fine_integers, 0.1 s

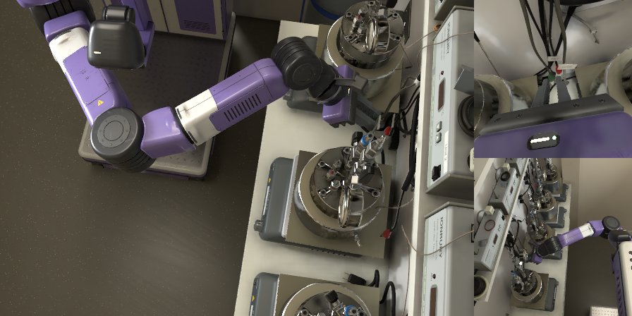R 447 700 166, 0 69 -72, 100 0 0, 18. Camera 895 498 1145, -31 -6 -95, -16 99 -1
44664,70033,16602,-17706,-17739,-7179,1769

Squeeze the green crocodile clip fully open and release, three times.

44666,70027,16616,-17701,-17735,-7197,1769
